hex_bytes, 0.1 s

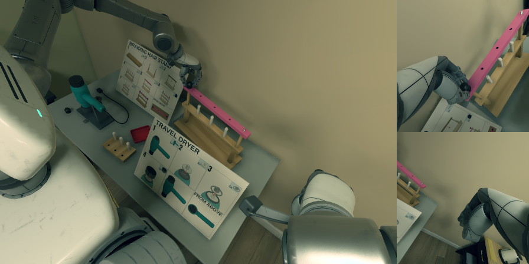R 247 380 135, 22 97 11, 63 -23 74, 0, tips 23 48 87, 19 51 134, 6 47 80, -10 43 71. L 27 577 723, 0 100 -1, -95 0 -32, 18, tips 15 -32 134, 26 -67 136, 7 -66 135, -11 -47 60. Base. Camera 861, 9 78 62, 99 -11 0

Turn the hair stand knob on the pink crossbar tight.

800800800800800800FFF8008008008008008008008008008008008008008008008018047C4D6380084080D8007D980D8017D880E800800800800800800
